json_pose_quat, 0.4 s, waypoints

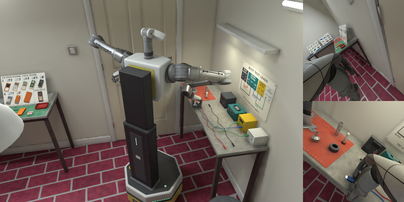R 449 -211 803, 4 -1 -100, 74 -67 4, 10, tips 17 32 122, 18 70 123, 7 47 80, -11 43 71. L 204 499 982, 4 9 -100, 58 -81 -5, 15, tips 16 -29 122, 18 -73 124, 7 -47 80, -11 -43 71. Base. Camera -1066 -830 1894, 68 50 -53, 57 -82 -5
{"right": {"position": [0.449, -0.211, 0.803], "rotation": [0.015, 0.915, 0.403, 0.015], "gripper": 0.010, "thumb": [0.017, 0.032, 0.122], "index": [0.018, 0.070, 0.123], "middle": [0.007, 0.047, 0.080], "ring": [-0.011, 0.043, 0.071]}, "left": {"position": [0.204, 0.499, 0.982], "rotation": [0.038, -0.952, -0.302, -0.032], "gripper": 0.015, "thumb": [0.016, -0.029, 0.122], "index": [0.018, -0.073, 0.124], "middle": [0.007, -0.047, 0.080], "ring": [-0.011, -0.043, 0.071]}, "base": [0.000, 0.000, 0.000]}

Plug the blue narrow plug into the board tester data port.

{"right": {"position": [0.449, -0.211, 0.799], "rotation": [0.014, 0.913, 0.407, 0.017], "gripper": 0.005, "thumb": [0.017, 0.036, 0.122], "index": [0.018, 0.066, 0.124], "middle": [0.007, 0.047, 0.081], "ring": [-0.011, 0.043, 0.070]}, "left": {"rotation": [0.037, -0.952, -0.302, -0.028], "thumb": [0.016, -0.029, 0.123], "index": [0.018, -0.074, 0.123], "ring": [-0.011, -0.044, 0.071]}, "base": [0.000, 0.000, 0.001]}
